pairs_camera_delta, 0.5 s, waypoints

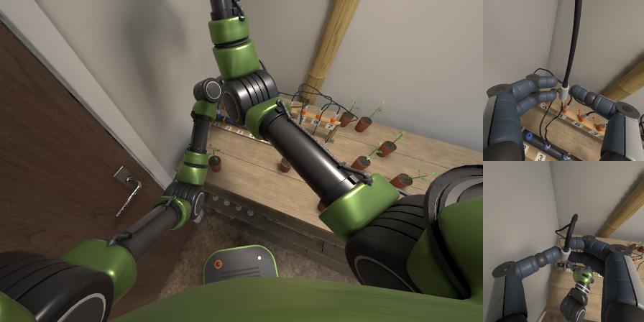R -91 -490 434, 18 -32 93, 98 14 -14, 5, tips 0 -11 127, 12 10 131, -12 12 131. L -10 -367 733, 12 -65 75, 98 -5 -20, 17, tips 0 18 129, 12 -17 131, -12 -17 130. Base. Camera 1610, 0 -51 -86

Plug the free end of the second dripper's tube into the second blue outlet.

R: position x=+0 y=+0 z=+0 grip=-5 thumb thumb_x=+0 thumb_y=+3 thumb_z=-1 index index_x=+0 index_y=-2 index_z=-1 middle middle_x=+0 middle_y=-5 middle_z=-2 | L: position x=+0 y=+0 z=+0 grip=-17 thumb thumb_x=+0 thumb_y=-7 thumb_z=-2 index index_x=+0 index_y=+5 index_z=-1 middle middle_x=+0 middle_y=+6 middle_z=-1 | base forward=+0 left=+0 turn_left=+0.0
